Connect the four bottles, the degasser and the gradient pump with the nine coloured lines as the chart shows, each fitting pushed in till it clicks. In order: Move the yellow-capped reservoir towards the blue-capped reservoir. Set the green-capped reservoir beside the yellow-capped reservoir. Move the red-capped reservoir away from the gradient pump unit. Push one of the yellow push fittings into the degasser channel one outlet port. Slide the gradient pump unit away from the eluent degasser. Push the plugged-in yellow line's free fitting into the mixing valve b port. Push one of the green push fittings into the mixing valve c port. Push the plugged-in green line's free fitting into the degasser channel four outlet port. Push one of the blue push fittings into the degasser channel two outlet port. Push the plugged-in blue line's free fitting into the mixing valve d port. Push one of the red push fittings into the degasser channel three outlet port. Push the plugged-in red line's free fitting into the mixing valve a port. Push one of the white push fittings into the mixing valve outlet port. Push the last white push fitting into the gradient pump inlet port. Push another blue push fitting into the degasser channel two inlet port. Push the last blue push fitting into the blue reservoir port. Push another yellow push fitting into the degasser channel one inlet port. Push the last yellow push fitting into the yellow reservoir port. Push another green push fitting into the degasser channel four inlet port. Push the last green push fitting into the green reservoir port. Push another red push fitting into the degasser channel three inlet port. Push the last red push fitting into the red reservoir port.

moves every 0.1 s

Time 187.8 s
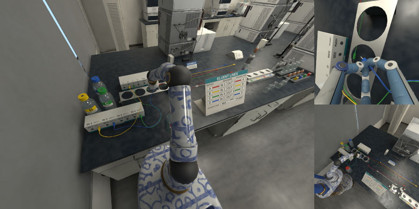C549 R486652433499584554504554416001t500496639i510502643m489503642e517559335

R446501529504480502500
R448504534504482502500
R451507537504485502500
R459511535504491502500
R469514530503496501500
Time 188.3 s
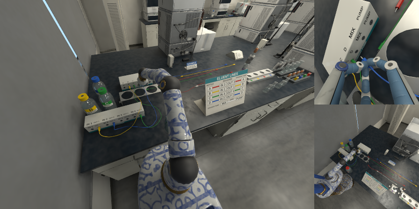C549 R459655450481581555526558423001t500496639i510502643m489503642e512580348

R480517521
R488518515
R494515510
R497511506
R499506503
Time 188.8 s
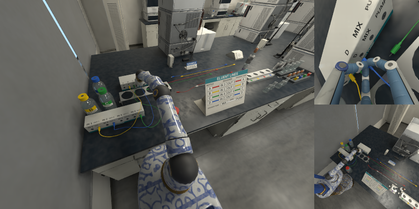C549 R453662457480581556527559424001t500496639i510502643m489503642e504596352

hold
hold
hold
hold
R499502501
R497504502499500500500
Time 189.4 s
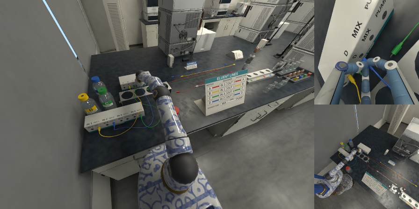C549 R452664458480580556527559424001t500496639i510502643m489503642e503597352

R496505502
R497505502
R498505502
R499505502
R498504502
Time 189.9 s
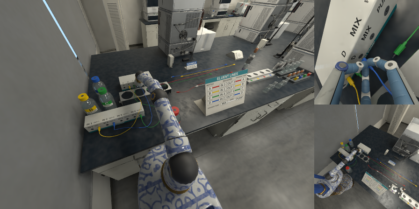C549 R451666459480581555527559424001t500496639i510502643m489503642e501602353

R498503503501500500500
R498502503502500501500
R499500503503500501500
R500500502
hold
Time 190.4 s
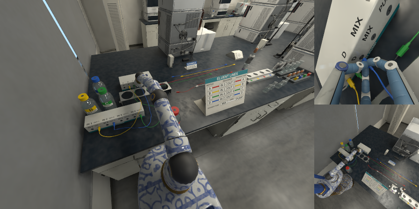C549 R450667460480579558527561425001t500496639i510503643m489503643e500603353

Rm528487476
hold
R500500501501500501500
R499500502503500501500
R499501503504500501500
R499501504505500502500
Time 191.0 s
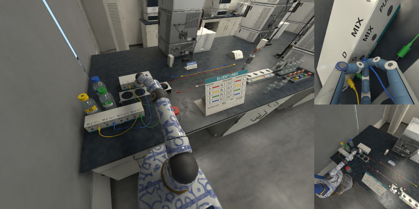C549 R450667461479577560526564427001t500496639i510503643m489503643e501602353

R499501504505500502500
R498501505
R498501507502500501500
R498500508
R498500507
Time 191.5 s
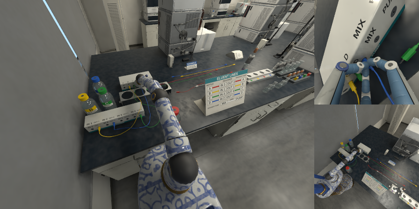C549 R449668463477574563524567430000t500498638i510503643m489503643e501603353

hold
Rt500510493
hold
hold
R499500502t500505496i477489482m523489482
R500499500t500501500i483492488m517492488
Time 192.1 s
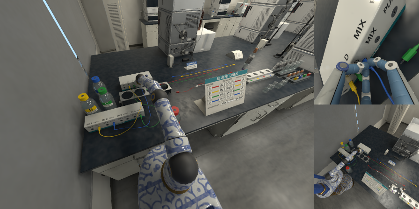C549 R449668463477574563524567430000t500498638i510504643m489504643e501603353

R500499500500500500500t500497502i487494492m513495492
R500497501t500497502i488496493m512496493
R500488499t500494503i493499496m507499496
R501477497500501502500t500487505i502504501m498504501
R503467494498506506500t500483507i508507503m492507503
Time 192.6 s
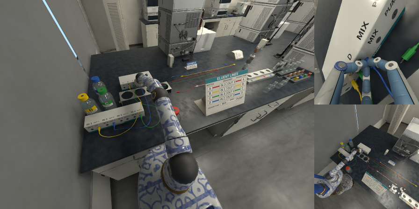C549 R449663462477574563523567430002t500491641i508504642m492504642e502599352

R505466490494511510500t500486505i512507505m489507505
R505474491491517515500
R504482491488520519500
R504488492487522520500
R504492493487523520500
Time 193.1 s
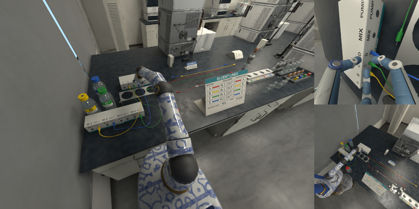C549 R452651457475577558482555419029t500477646i520511647m481511646e506588350

R504495494488524519500
R504496494487524519500m499500500
R504497493487523519500
R505497493487524518500
R505498493487524517500
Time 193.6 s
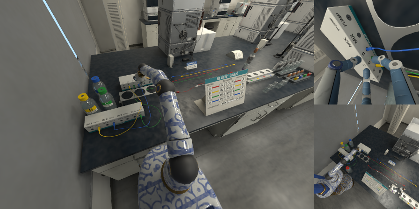C549 R454649454472581552433522429029t500477646i520511647m480511646e508585350

R505499493486524517500
R505500492486525517500
R506499492486525517500
R506500492486525516500
R506501492486525515500
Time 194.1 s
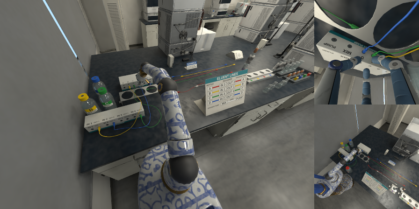C549 R457649450469584545407483467030t500477646i520511647m480511647e510582349

R505501492485525515500
R506500491485525514500
R507501491485525514500
R507502491485526514500
R508502492485526513500
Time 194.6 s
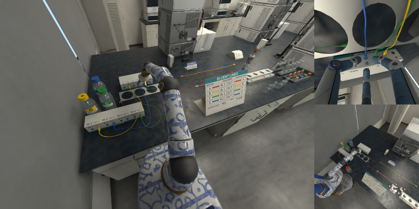C549 R460650445466586537412457520030t500477646i520511647m480511647e512579348

R507502491485526512500
R507502491484526512500
R507502491484526512500
R507502491484526511500
R507502491484526511500
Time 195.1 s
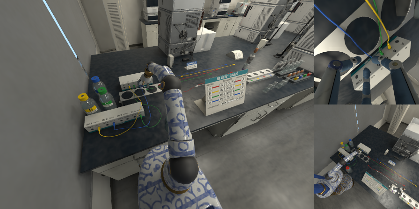C549 R464651440463588530445454569030t500477646i520511647m480511647e514577347

R507502491484526510500
R508502491484526510500
R507502492483527509500
R507502492483527509500
R506502492483526508500
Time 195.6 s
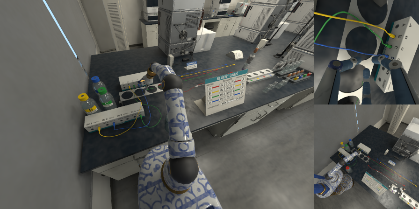C549 R467652436461589523489471595030t500477646i520511647m480511647e515575346

R507501492483527508500
R507501492483527507500
R507501492482527507500
R506501493482527507500
R505501493482527506500
